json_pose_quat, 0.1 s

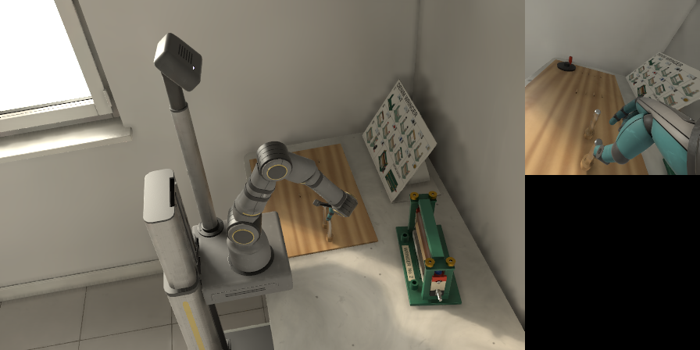R 353 142 887, -33 19 -92, 51 86 -1, 26, tips 13 12 104, 13 66 106, 6 37 62. Base. Camera 104 -1138 2283, 2 74 -67, 98 -13 -12
{"arm": {"position": [0.353, 0.142, 0.887], "rotation": [0.188, -0.259, -0.946, -0.049], "gripper": 0.026, "thumb": [0.013, 0.012, 0.104], "index": [0.013, 0.066, 0.106], "middle": [0.006, 0.037, 0.062]}, "base": [0.000, 0.000, 0.000]}

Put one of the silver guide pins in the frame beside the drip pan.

{"arm": {"position": [0.351, 0.142, 0.878], "gripper": 0.021, "thumb": [0.013, 0.017, 0.104], "index": [0.013, 0.061, 0.106]}}
